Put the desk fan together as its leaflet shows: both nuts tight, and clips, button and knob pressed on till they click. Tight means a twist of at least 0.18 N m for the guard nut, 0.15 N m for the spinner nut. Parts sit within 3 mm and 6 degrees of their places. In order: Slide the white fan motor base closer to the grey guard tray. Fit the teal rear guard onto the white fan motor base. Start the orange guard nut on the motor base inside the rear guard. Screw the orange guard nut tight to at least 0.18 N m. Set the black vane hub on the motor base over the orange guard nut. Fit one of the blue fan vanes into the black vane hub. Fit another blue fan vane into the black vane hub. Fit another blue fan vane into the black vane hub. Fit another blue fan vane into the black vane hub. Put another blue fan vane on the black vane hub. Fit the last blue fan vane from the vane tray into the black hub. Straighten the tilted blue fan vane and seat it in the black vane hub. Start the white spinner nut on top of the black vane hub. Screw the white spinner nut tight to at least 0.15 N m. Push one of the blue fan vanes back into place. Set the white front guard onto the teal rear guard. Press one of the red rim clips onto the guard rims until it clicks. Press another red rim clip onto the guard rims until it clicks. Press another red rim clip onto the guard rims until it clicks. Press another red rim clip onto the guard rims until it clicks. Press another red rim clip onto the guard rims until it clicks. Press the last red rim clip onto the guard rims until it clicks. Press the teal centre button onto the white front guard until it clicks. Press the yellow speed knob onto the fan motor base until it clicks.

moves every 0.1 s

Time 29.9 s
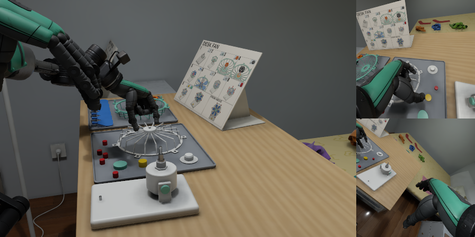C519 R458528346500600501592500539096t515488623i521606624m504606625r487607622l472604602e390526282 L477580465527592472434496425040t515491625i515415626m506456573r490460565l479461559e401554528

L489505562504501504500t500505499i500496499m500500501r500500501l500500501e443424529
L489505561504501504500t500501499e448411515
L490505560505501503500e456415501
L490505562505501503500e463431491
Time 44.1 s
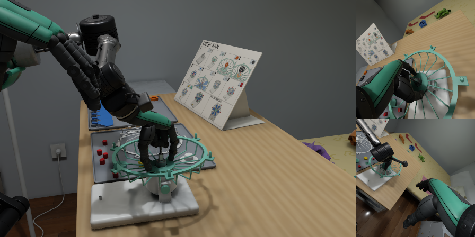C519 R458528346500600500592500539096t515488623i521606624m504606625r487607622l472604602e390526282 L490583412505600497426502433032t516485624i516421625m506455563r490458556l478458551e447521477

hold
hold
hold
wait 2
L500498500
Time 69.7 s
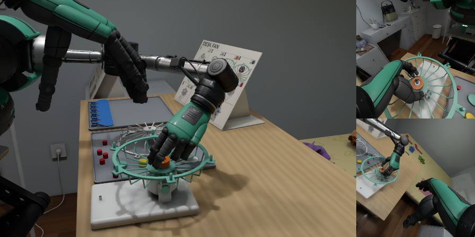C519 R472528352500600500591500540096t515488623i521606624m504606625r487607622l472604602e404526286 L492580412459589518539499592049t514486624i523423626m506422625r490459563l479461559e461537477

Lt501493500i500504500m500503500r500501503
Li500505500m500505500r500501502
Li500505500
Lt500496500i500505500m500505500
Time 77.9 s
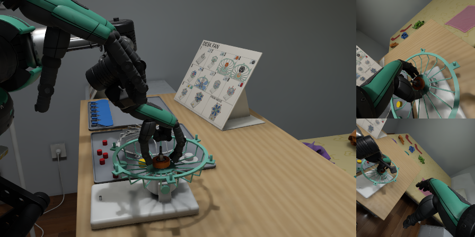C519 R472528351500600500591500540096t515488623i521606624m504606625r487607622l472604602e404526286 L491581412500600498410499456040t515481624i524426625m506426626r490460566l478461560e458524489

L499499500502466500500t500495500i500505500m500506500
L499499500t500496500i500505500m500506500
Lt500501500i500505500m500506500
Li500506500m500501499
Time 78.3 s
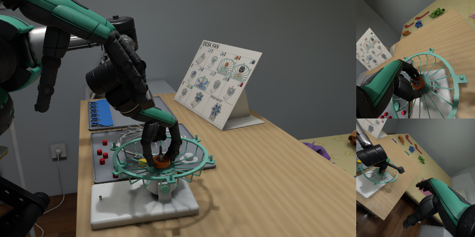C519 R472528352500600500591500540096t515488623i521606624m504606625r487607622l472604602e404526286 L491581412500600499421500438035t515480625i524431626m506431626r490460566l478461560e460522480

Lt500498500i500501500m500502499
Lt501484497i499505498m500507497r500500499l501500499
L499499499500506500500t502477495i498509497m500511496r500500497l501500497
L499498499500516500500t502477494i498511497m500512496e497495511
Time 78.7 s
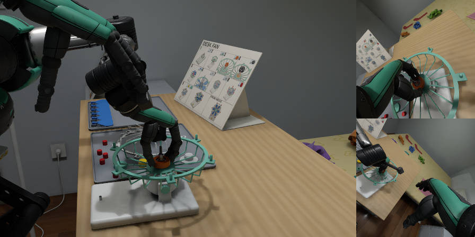C519 R472528351500600500591500540096t515488623i521606624m504606625r487607622l472604602e404526286 L491581412500600500419500441032t515478624i524431625m506431625r490460565l479461558e460522481

L499498499500525500500i498512497m500513495r500500497
L500498499500528500500t502476493i498514496m500514495r500500497l501500497
L500498500500528500500t503473492i498516496m500516494e491495526
L499498500499528500500t503470490i498517495m500517493r500500497
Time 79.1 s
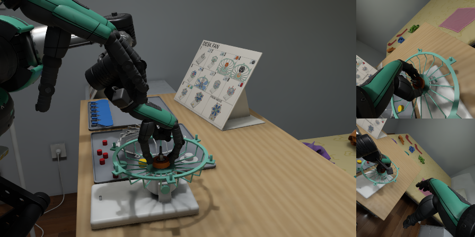C519 R472528352500600500591500540096t515488623i521606624m504606625r487607622l472604602e404526286 L491581412499600500402499479031t515478624i524432625m506432625r491460561l480461555e457520490

L499498499499528500500t503469490i498516495r500500497l500500498
L499498499499528500500l500500498
L499498499500528500500r499499498l500499498
L499498499500527500500e489500522
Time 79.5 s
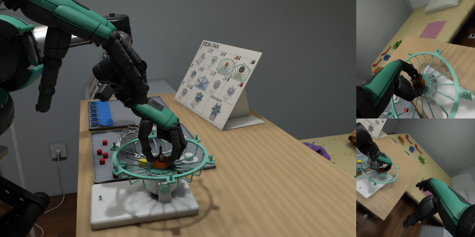C519 R472528352500600500591500540096t515488623i521606624m504606625r487607622l472604602e404526286 L491581412499600500402499520030t514478624i524432625m506432625r490460558l479460552e453521500

L499498499499527500500
L499498500499528500500r500499499l500499499
L499498500499528500500
L499498500500528500500
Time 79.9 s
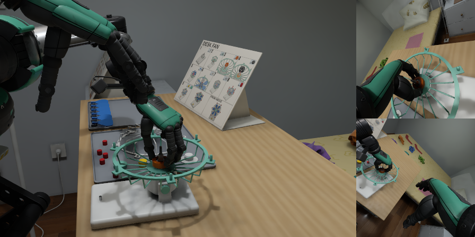C519 R472528352500600500591500540096t515488623i521606624m504606625r487607622l472604602e404526286 L491581412499600499417500556030t514478624i524432625m506432625r490459557l479459551e449523507

L499498500500528500500r500499499l500499499e493500510
L499498500500528500500
L499498500499528500500
L499498500499528500500r499499499
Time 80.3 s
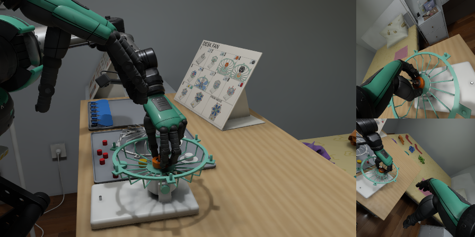C519 R472528351500600500591500540096t515488623i521606624m504606625r487607622l472604602e404526286 L491581412499600499446500584030t514478625i524433625m506432625r490458556l478458551e447524511

L499498500500528500500
L499498500500528500500
L499498500499528500500
L499498500499528500500
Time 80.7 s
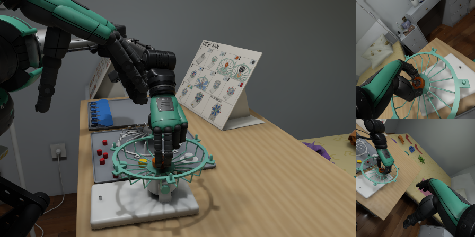C519 R472528351500600500591500540096t515488623i521606624m504606625r487607622l472604602e404526286 L491581412499600499483500598030t515478625i524432625m506432625r490458556l478458551e448529509

L499498500500528500500e509508488
L500498500500528500500
L500498500500528500500
L499498500500528500500
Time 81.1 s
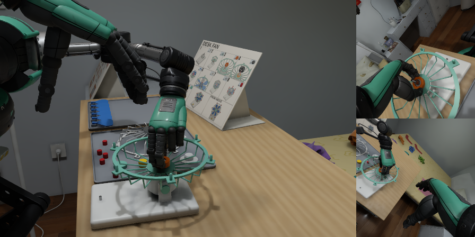C519 R472528351500600500591500540096t515488623i521606624m504606625r487607622l472604602e405526286 L491581412499600500522500597030t515478625i524432625m506432625r490458556l478458551e452533504

L499498500500528500500
L499498500500528500500e511501478
L499498500500524500500
L500498500500517500500
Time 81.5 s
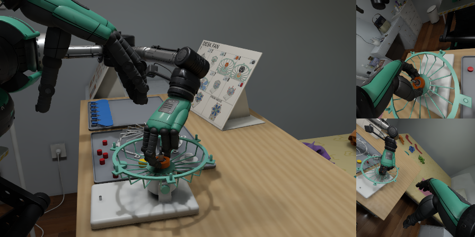C519 R472528351500600500591500540096t515488623i521606624m504606625r487607622l472604602e405526286 L491581412499600500553500585030t515478625i524432625m506432625r490458556l478458551e456534495

L500498500500511500500
L500498500500509500500
L500498500500509500500
L500498500500509500500
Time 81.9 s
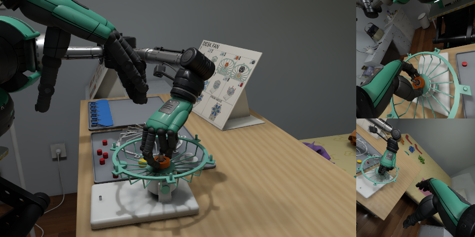C519 R472528352500600500591500540096t515488623i521606624m504606625r487607622l472604602e405526286 L491581412499600500567500575030t516478625i524432625m506432625r490458556l478458551e458535491

L500498500500509500500
L500498500500509500500i499515496m499516494r500499500
L500498500500510500500
L500498500500510500500t501472491i498513496m499514494
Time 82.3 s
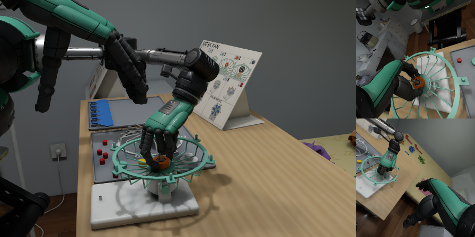C519 R472528352500600500591500540096t515488623i521606624m504606625r487607622l472604602e405526286 L491581412499600500576500565030t516477624i525432626m506432626r490457556l478458551e459535487

L499498500500509500500t500477493i498511497m500512495
L499498500500509500500t499479494m500511496e502496492
L500498500500513500500
L500498500500521500500t500478494
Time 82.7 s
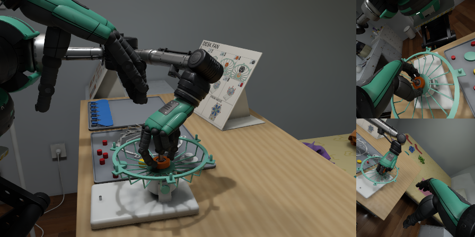C519 R472528352500600500591500540096t515488623i521606624m504606625r487607622l472604602e405526286 L491581412500600500586500551030t515477624i525432626m506432626r490457556l478458551e460534483

L500498500500522500500t500477493m500512495
L500498500500517500500t501474492i498513496m500514494
L500498500500511500500t501471491i497515496m499516494
L500498500500509500500t501470490i497515495m499516493
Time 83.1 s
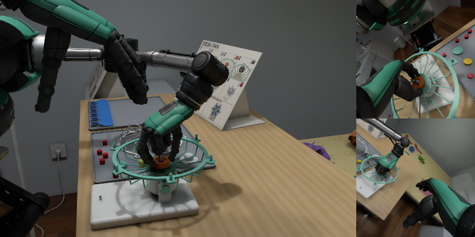C519 R472528352500600500591500540096t515488623i521606624m504606625r487607622l472604602e405526286 L491581412500600500595500530030t515477624i524432626m505432626r490457556l478458551e461534476

L500498500500509500500
L500498500500510500500i498516495
L500498500500508500500t500484496i499508498m500508497e501495492
Lt500501500i500500501m500500501
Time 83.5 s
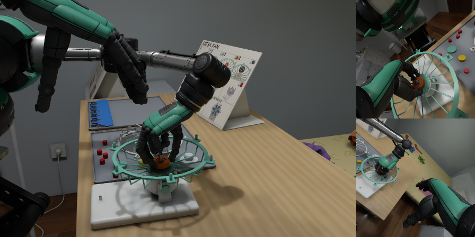C519 R472528351500600500591500540096t515488623i521606624m504606625r487607622l472604602e405526286 L491581412500600500598500518031t515477624i524431626m505432626r490457556l478458551e461534473

Li500499500m500499500
Lt500502500i500499500m500499500
Lt500502500i500498499m500498499
Lt500502500i500498500m500497500
L499500500t500507500i499492500m500492500r500502503l500501503
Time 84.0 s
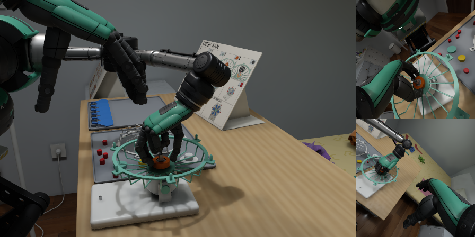C519 R472528351500600500591500540096t515488623i521606624m504606625r487607622l472604602e404526286 L491581412500600500598500518036t515480624i525428626m505429626r490457556l478458551e461533473

Lt500505500i499493500m501493500r500503504
Lt500503500r500502507l501502506
Li500499499m501499499l500501503
L500500500501488499500r500501503
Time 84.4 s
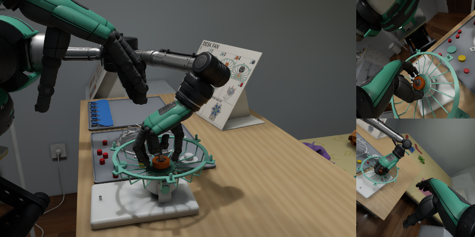C519 R472528351500600500591500540096t515488623i521606624m504606625r487607622l472604602e404526286 L491581412500600500598500519048t515485624i524422625m506422626r490460562l478460556e461533473

L500500500501467499500r500500502l500500502
L500499501500451500500r500500502e491503547
L500499501499446500500r500500502
L500499501499445500500r500500502l501500502e482498552
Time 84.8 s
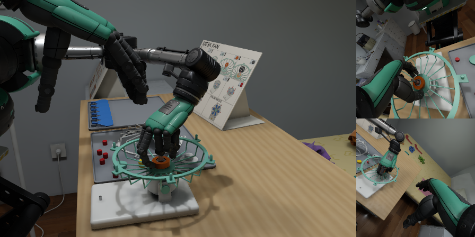C519 R472528352500600500591500540096t515488623i521606624m504606625r487607622l472604602e405526286 L491581412500600501571499570047t515484624i524422625m506423625r490460565l478460558e459534489

L499500500499444500500
L499499500500445500500
L499499500500446499500l500501501e480484535
L499499500499449499500
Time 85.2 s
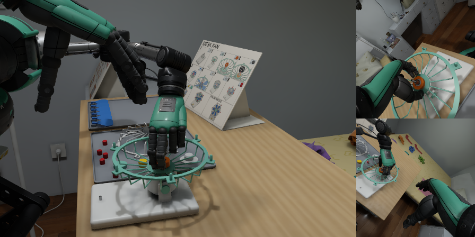C519 R472528352500600500591500540096t515488623i521606624m504606625r487607622l472604602e404526286 L491581412499600502501498600047t515484624i524422625m506423625r490460566l479461559e451531506

L499499500499452499500
L499500499499455499500
L499500499500455499500e498494502
L500499500500455499500e504507495
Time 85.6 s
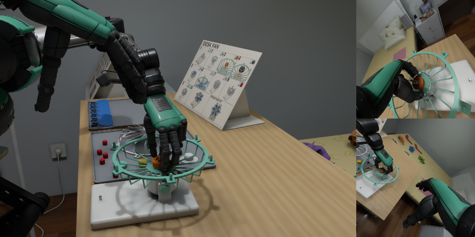C519 R472528351500600500591500540096t515488623i521606624m504606625r487607622l472604602e405526286 L491581412499600500439499579047t515484624i524422625m506423625r490460566l478461560e447525510

L500499500500452499500
L500500500500448500500
L501500499500445499500
L501500499501445499500e523495455
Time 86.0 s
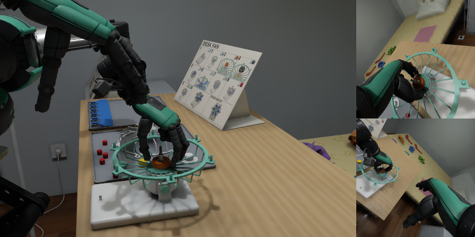C519 R472528352500600500591500540096t515488623i521606624m504606625r487607622l472604602e404526286 L491581412499600498402499519047t515484624i524422625m506423625r490460566l478461560e453526502

L500500499502445500500t500495500i500505500m500505500e521489451
L499499500502445500500
L499499500502456500500t500495500e512494458
L499500500502477500500t500496500i500504500m500505500
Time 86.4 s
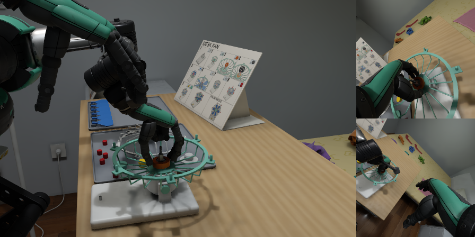C519 R472528351500600500591500540096t515488623i521606624m504606625r487607622l472604602e405526286 L491581412500600499414499449038t515480624i524427625m506427625r490460566l478461560e460524483

Lt500496500i500504500
Lt500496500m500505500
L499500501t500501500i500504501m500499500
L499500501500506500500t500501500
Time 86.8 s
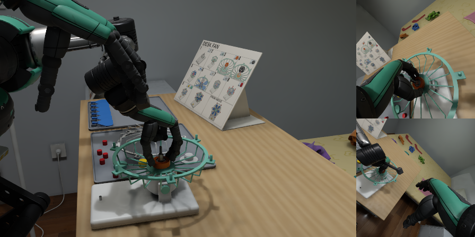C519 R472528352500600500591500540096t515488623i521606624m504606625r487607622l472604602e405526286 L491581412500600500417500444033t515478625i524430625m506429626r490460566l478461560e460523481

L499500501499517501500t500494499i499501500m500504499
L499500502499525501500t501482496i499506498m500510497r500500497l501499498
L499500502500528500500t502474493i498510497m500513496e492497524
L499500501500528499500t501473491i499513496m499513495r500500497l501499497
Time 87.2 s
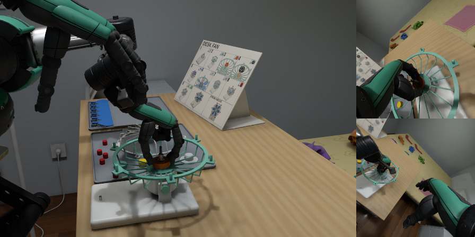C519 R472528351500600500591500540096t515488623i521606624m504606625r487607622l472604602e404526286 L491581412499600499404499471030t517476624i524431625m506431625r490460564l479460558e458522489

L500500501500528500500t500471490i498514496m499514495r500500497l501500497
L500500501500528500500t500470490m499515495r500500497e489500525
L500500501500528500500t500471490r500500497l500500498
L500500501499528500500r500500497l500500498
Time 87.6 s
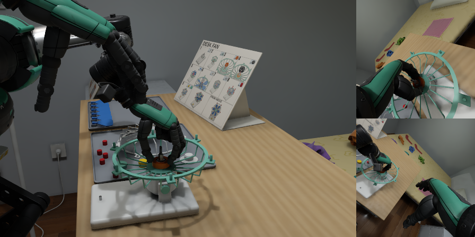C519 R472528351500600500591500540096t515488623i521606624m504606625r487607622l472604602e404526286 L491581412499600500401499511029t517475624i523431625m505431625r490460561l479460555e454522499

L500500501499528500500
L500501502499528500500t499471490m500515494r500499497l500499498e488502520
L500503502500528500500t501476492m500514495l500499498
L500503502500528500500
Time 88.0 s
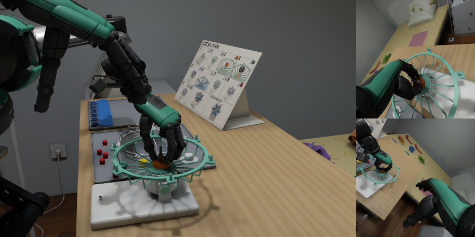C519 R472528351500600500591500540096t515488623i521606624m504606625r487607622l472604602e404526286 L491580412500600499413500549021t517470623i523435624m505432625r490459558l478459553e449523507

L501504502500528500500t502474490i499511497m500515494r500499499l500499499
L501504501500528500500
L501504501500528501500
L500504501500528501500m500516494r500499499l500500499
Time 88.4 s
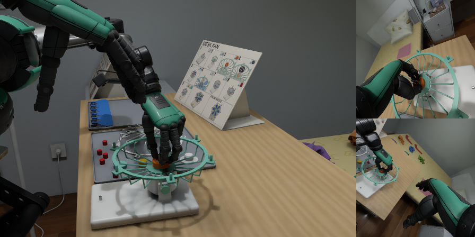C519 R471528352500600500591500540096t515488623i521606624m504606625r487607622l472604602e404526286 L491580412499600499439500579021t517470624i524436625m505432625r490458557l478458552e447525511

L500504501500529500500e500506501
L500504501500529500500
L500504501500528501500
L500504501500528501500
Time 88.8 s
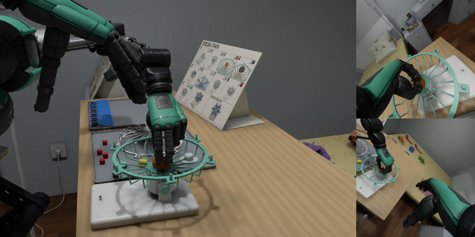C519 R472528351500600500591500540096t515488623i521606624m504606625r487607622l472604602e404526286 L491580412500600499474501597021t517470624i524436625m506432625r490458556l478459551e448528510

L500504501500528500500
L500504501500529500500
L500504501500529501500
L500504500500528501500e511506481
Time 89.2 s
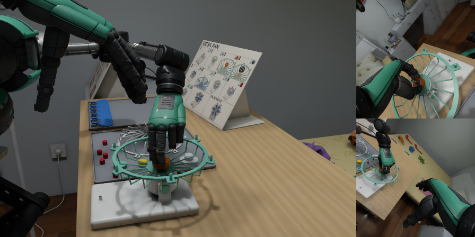C519 R472528351500600500591500540096t515488623i521606624m504606625r487607622l472604602e404526286 L491580413500600499509501600021t517470624i524436625m506432626r490458556l478459551e451533505

L500504500500528500500
L500504500500529500500
L500504500500529501500
L500504500501528501500
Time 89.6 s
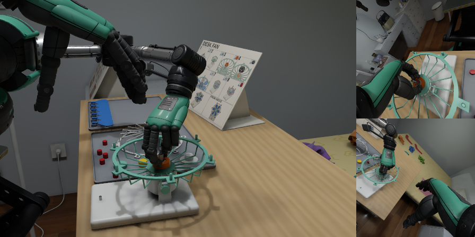C519 R472528352500600500591500540096t515488623i521606624m504606625r487607622l472604602e404526286 L491580413500600500552501586021t517470624i524436625m506432626r490458556l478459551e456535496

L500504500500528500500
L500504500500529500500e510499473
L500504500500529500500e509498472
L500504500501528501500e508498471
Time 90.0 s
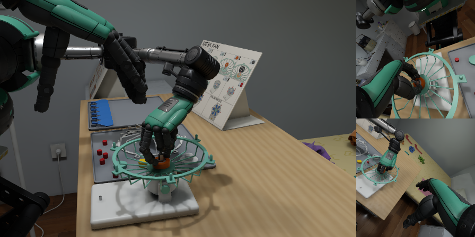C519 R472528352500600500591500540096t515488623i521606624m504606625r487607622l472604602e404526286 L491580413500600500581500558021t517470624i524436625m506432626r490458556l478459551e459534485

L500504500501528501500e506499472
L500504500500529500500e505499473
L500504500500529500500e504499474
L499504500500522500500t501477491i498509497m500514494l500500501e503499480
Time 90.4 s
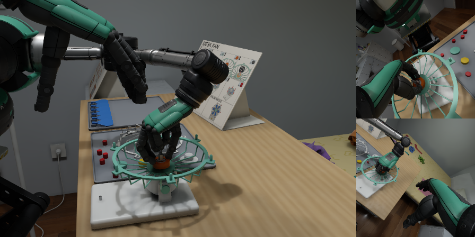C519 R472528352500600500591500540096t515488623i521606624m504606625r487607622l472604602e405526286 L491580413500600500598500522021t516470624i524436625m506432625r490458556l478459551e461533475

L499504500501512501500t500491497i499500499m500504497r500502502l501501503
Lt499507500i500490500m501494499r500501505l501502507
Lt499514501i500486501m501490500r500502509l500501505
L499504499500500500500t499516501i500485501m501489501l500501503
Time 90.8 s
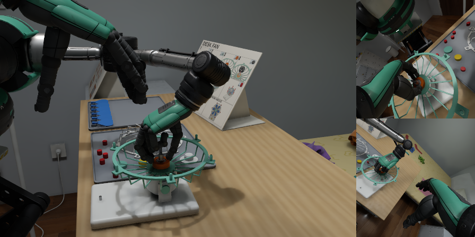C519 R472528351500600500591500540096t515488623i521606624m504606625r487607622l472604602e405526286 L491580413500600501599500511029t516472623i524428625m506428624r490459561l478460556e462533472

Lt499517502i500493501m500494501l500500502
L501502500t499510500i500499500
Lt500501500
L499499500500488500500t500497500l501500501
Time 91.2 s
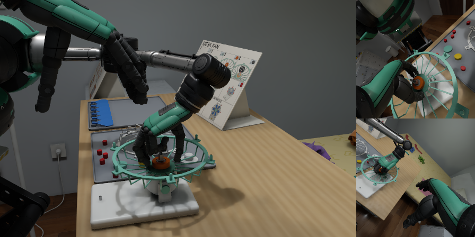C519 R472528351500600500591500540096t515488623i521606624m504606625r487607622l472604602e405526286 L491581413500600500599500512051t515488624i524422625m506422625r490460565l478460558e462533472

L499500500500468500500t500496500
L500500501500453500500e492504545
L500500501500447500500l500500501
L500499501499446500500
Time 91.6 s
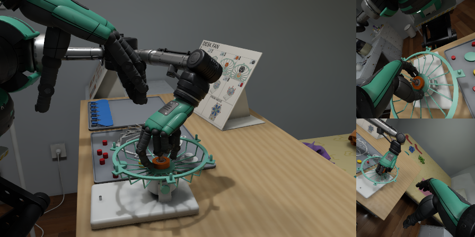C519 R472528352500600500591500540096t515488623i521606624m504606625r487607622l472604602e405526286 L491581413500600501577499564047t515484624i524422625m506422625r490460566l479461559e459535487

L499499500499445500500e480497550
L499499500499445500500
L499499500499446500500
L499500500499448500500e481483530
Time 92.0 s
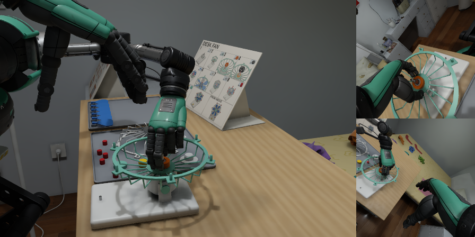C519 R472528351500600500591500540096t515488623i521606624m504606625r487607622l472604602e404526286 L491581413499600501510499599047t515484624i524422625m506422625r490460566l479461560e451533505

L500499500500451499500
L499499499500454499500
L499500499500455499500
L499500500500456500500e501505500
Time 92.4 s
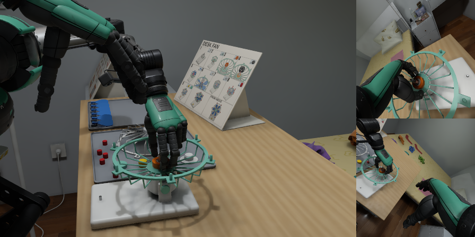C519 R472528351500600500591500540096t515488623i521606624m504606625r487607622l472604602e404526286 L491581413499600500446499584047t515484624i524422625m506422625r490460566l479461560e447525511

L500499500500453500500e507513492
L501500500500449499500
L501498499500446498500
L500500499501446499500t500499500i500501500m500501500e522497462
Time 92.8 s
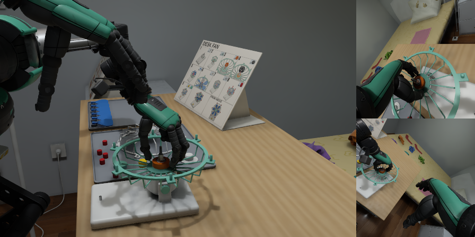C519 R472528352500600500591500540096t515488623i521606624m504606625r487607622l472604602e404526286 L491581413499600498404499529047t515484624i524422625m506422625r490460566l479461560e452528505

L500499499501446500500t500495500i500505500m500505500
L500500500502446500500m500505500e521499451
L500500500502461500500t500495500i500505500m500505500
L499500500502482500500t500496500i500504500m500505500
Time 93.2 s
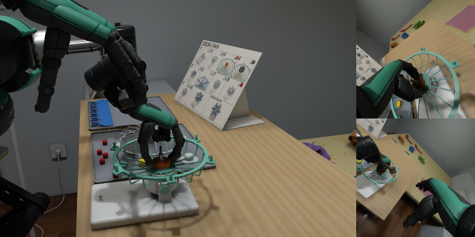C519 R472528351500600500591500540096t515488623i521606624m504606625r487607622l472604602e405526286 L491581412500600499408499461038t515480624i524427625m506427625r490460566l479461560e459528488

Lt500496500i500504500m500505500
Lt500501500i500504500m500505500
Lt500498499i500501500m500502499
Lt501486497i499506499m500506498r500499499l500500498
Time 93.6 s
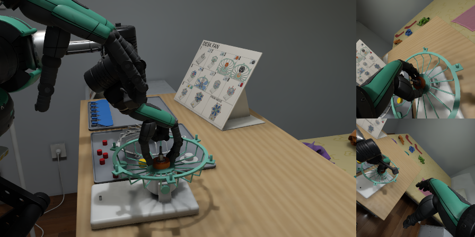C519 R472528352500600500591500540096t515488623i521606624m504606625r487607622l472604602e405526286 L491581413500600499410500457034t515479624i524430625m506430626r490460566l479461560e459528486

L499500499500504500500t502474493i499511497m500511496r500500497
L500500499500514500500t503469490i498515496m499515494l501500497
L500500499500524500500r500500497
L500500499500528500500t504470490i498516495m499516494r500500497l501499498
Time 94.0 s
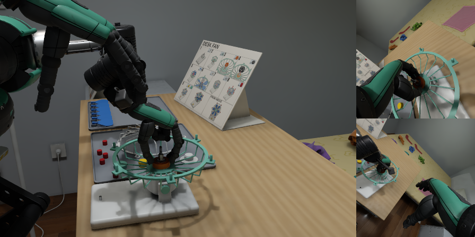C519 R472528352500600500591500540096t515488623i521606624m504606625r487607622l472604602e405526286 L491581412500600500403500474029t514475624i524430625m505431625r490460563l479461557e458527491

L500500499499529500500t504471490i498517495r500500497l500500498e489498525
L500500499499529500500r500500497l500500498
L500501499500529500500r500500497l500500498
L499502499500529500500t504474491i499514496m501514495l500499498
